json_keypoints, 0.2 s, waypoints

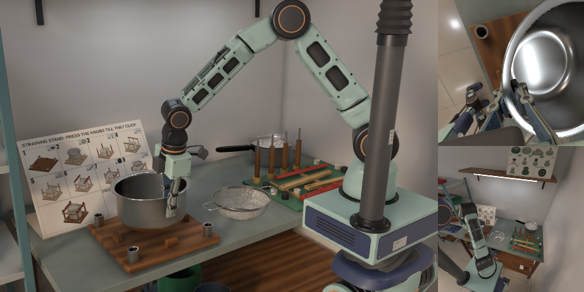R 371 399 983, 18 0 -98, 98 -2 18, 11. Base. Camera -655 961 1551, 77 -55 -32, -58 -82 1
{"arm": {"points": [349.6, 398.7, 1100.8, 356.1, 399.3, 980.0, 386.2, 398.7, 985.5]}, "base": [0.0, 0.0, 0.000]}

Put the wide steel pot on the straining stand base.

{"arm": {"points": [346.7, 399.2, 1100.7, 361.3, 399.3, 981.2, 380.8, 399.0, 985.2]}}
